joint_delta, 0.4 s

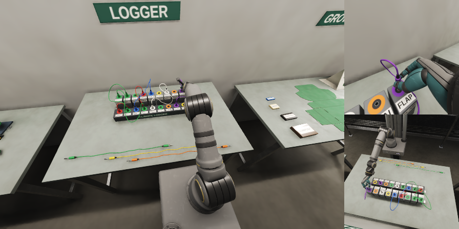R joints -7 48 -17 76 29 3 45, 728 -46 991, 58 40 -71, 57 -82 1, 1, tips 13 30 104, 13 50 106, 6 37 54. Torso joints 577. Base. Camera 16 147 1545, 63 -10 -77, -16 -99 0

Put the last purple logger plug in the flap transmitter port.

R512520522503498473495499t503528487i506473487m500500499 B500500500
